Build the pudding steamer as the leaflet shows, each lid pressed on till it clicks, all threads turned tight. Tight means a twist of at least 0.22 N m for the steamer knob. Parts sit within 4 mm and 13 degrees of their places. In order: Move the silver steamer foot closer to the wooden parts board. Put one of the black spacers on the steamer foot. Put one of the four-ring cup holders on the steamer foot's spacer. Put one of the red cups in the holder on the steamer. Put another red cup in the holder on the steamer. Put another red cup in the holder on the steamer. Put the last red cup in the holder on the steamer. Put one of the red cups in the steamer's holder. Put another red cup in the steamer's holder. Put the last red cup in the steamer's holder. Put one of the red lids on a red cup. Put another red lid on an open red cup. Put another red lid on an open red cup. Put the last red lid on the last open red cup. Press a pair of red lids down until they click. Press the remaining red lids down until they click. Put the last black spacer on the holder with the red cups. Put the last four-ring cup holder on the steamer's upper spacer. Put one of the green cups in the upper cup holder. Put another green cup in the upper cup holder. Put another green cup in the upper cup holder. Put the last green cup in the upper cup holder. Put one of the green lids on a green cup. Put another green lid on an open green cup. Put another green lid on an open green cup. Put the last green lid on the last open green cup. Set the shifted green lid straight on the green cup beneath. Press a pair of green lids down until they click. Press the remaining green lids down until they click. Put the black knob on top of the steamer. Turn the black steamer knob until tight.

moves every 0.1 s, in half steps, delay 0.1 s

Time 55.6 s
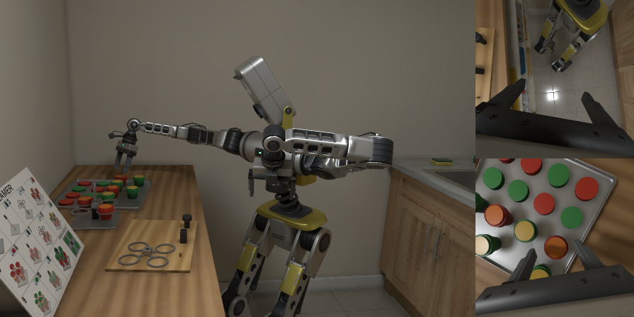C514 R371631702475594476431500572074e455590728 L532601549506591542599500486110e600558527

R500542500500498500500
R500526500
hold
hold
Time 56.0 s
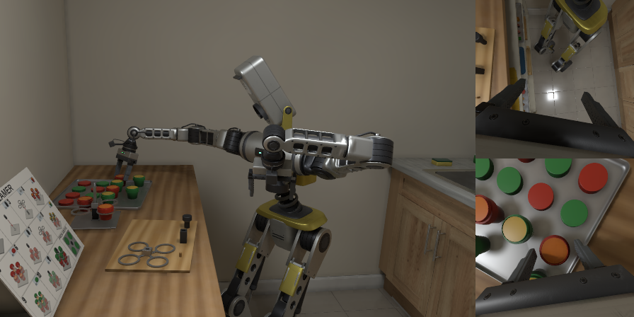C514 R371640702475594476430500572074e456591728 L532601549506591542599500486110e600558527

hold
R500500500500500500478
hold
hold
hold
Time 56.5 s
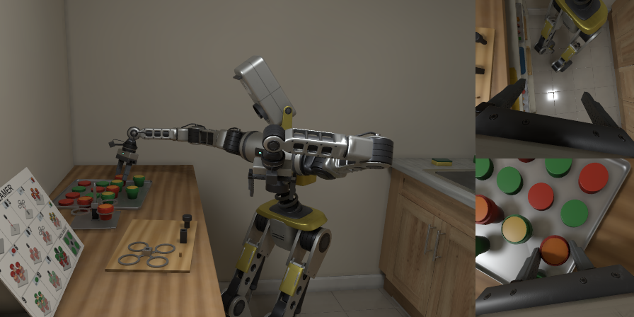C514 R371640702475594476430500572054e456591728 L532601549506591542599500486110e600558527

R500484500
R500456497e496506496
R504428481
R507408457
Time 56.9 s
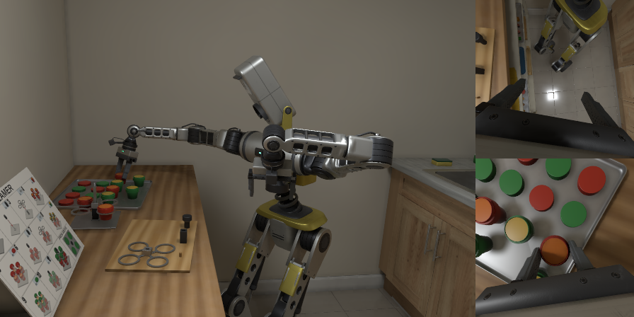C514 R371636702475594476430500572054e456591728 L532601549506591542599500486110e600559527

R511414428501502499500
R515442399
R519472381500504500500
R522488372
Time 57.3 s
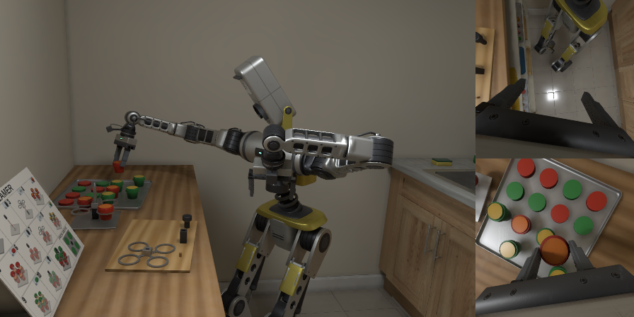C514 R373620687475594477431499573054e452588725 L532601549506591542599500486110e600558527

R522496372499502499500
R522498372499502499500
R522500372500504500500
R522498372
